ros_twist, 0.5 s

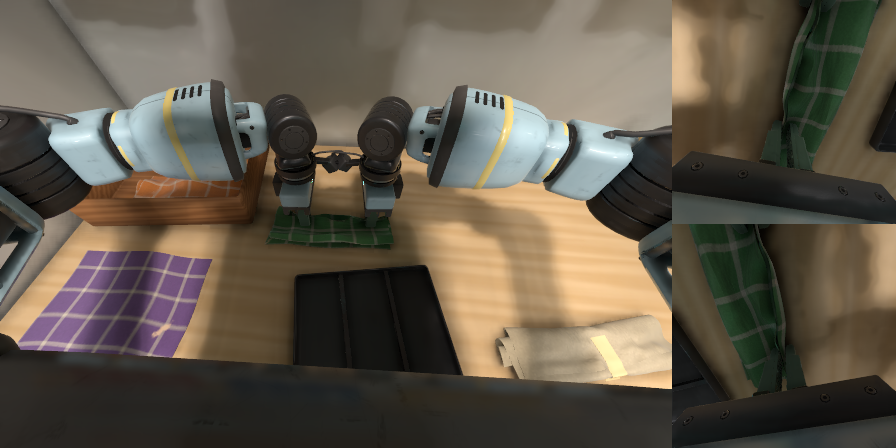R 515 -55 14, -5 -1 -100, 100 5 -5, 7. L 511 86 16, -5 -1 -100, -100 -1 5, 9. Base. Head 3 55. Camera 208 4 429, 57 3 -82, 5 -100 0

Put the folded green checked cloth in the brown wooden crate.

right_twist: {linear: {x: -0.010, y: -0.001, z: 0.000}, angular: {x: 0.00, y: 0.00, z: 0.00}}
right_gripper: {position: 0.008}
left_twist: {linear: {x: -0.010, y: 0.001, z: 0.005}, angular: {x: 0.00, y: -0.01, z: 0.00}}
left_gripper: {position: 0.004}
cmd_vel: {linear: {x: 0.000, y: 0.000}, angular: {z: 0.000}}
head: {pan: 0.00, tilt: 0.00}
